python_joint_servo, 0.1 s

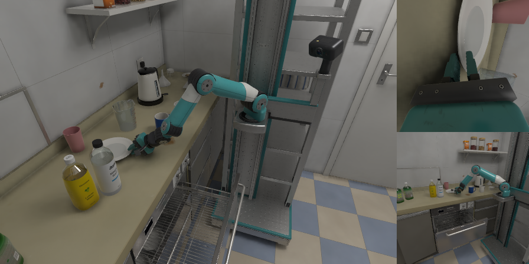R joints 42 57 93 33 -19 -56, 597 -619 877, 15 -84 -52, 9 -52 85, 17. Torso joints 653. Camera 1341 -26 1590, -78 -26 -57, -32 95 0
arm.servo_j([0.734, 0.991, 1.625, 0.581, -0.328, -0.978])
arm.gripper.move(0.017)
torso.move(0.653)

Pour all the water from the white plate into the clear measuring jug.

arm.servo_j([0.733, 1.003, 1.610, 0.582, -0.324, -0.978])
